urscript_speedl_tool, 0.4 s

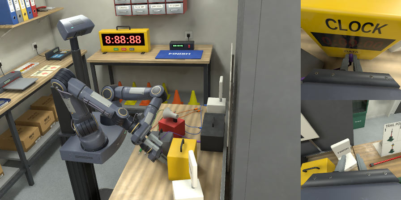R -28 806 1137, 75 57 -33, -41 0 -91, 32. L 15 1103 1383, 71 68 -18, -25 0 -97, 13. Base. Camera 1957, -3 45 89, 100 8 0

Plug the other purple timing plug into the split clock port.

speedl(in_tool([0.000, 0.001, 0.000, 0.00, 0.00, 0.00]), a=5) # right
rq_move(181) # right
speedl(in_tool([-0.001, 0.002, -0.003, 0.00, 0.00, 0.00]), a=5) # left
rq_move(191) # left
set_base([-0.001, 0.000, -0.001])
